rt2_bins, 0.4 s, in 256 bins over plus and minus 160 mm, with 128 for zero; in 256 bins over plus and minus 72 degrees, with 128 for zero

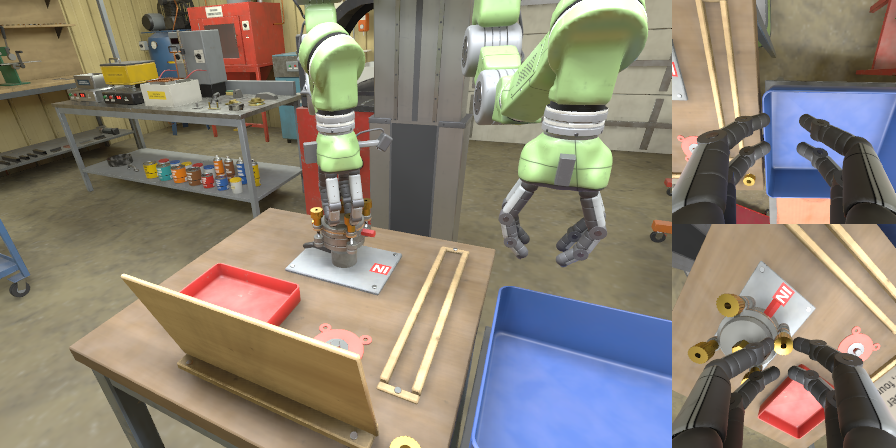R 457 25 957, 0 0 -100, 77 64 0, 18, tips 19 -17 147, 18 17 147, -18 12 145, -18 -13 145. L 482 336 980, 0 0 -100, 0 100 0, 32, tips 18 24 146, 18 -24 146, -18 -24 146, -18 24 146. Base. Camera 975 296 1251, -78 -42 -47, -45 89 -5

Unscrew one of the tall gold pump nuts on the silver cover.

0 132 139 128 127 128 216 253 128 136 124 128 117 123 128 118 124 128 138 123 128 128 128 128 128 128 191 128 128 128 128 128 128 128 128 128 128 128 128 128 128 128
